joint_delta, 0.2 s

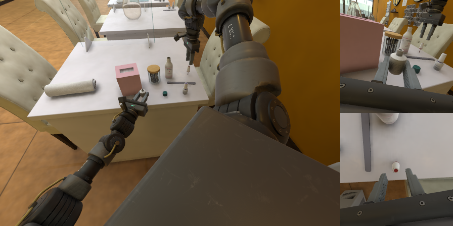R joints -53 125 13 55 -61 42 -148, 461 -728 100, 0 0 -100, 81 -58 0, 40. L joints 50 -18 -85 60 9 -3 -132, 507 -375 63, 34 -94 0, -94 -34 0, 28. Torso joints 597. Camera 97 -61 527, 38 -50 -78, -79 -61 0

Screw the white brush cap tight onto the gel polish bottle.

R485493508505516490511500 L500499500499500500500472
